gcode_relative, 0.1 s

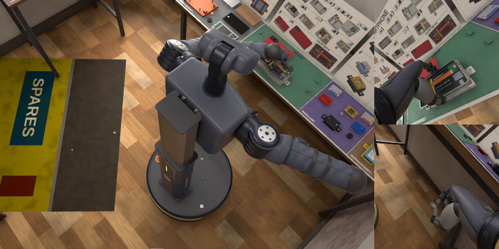R 381 -311 667, -4 8 -100, 91 42 0, 3, tips 18 33 106, 19 59 108, 7 43 69, -10 41 62, -21 40 56. L 563 24 861, 0 6 -100, -100 1 0, 73, tips 15 -5 125, 24 -93 126, 6 -93 125, -10 -43 56, -22 -42 51. Base. Camera -400 -314 2164, 29 27 -92, 74 -67 4

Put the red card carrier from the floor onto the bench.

T1 G91 G1 X0.0 Y0.0 Z0.0 A0.0 B0.0 C0.0 S0.3
T2 G91 G1 X0.1 Y0.3 Z-1.3 A-0.3 B0.0 C0.0 S58.2
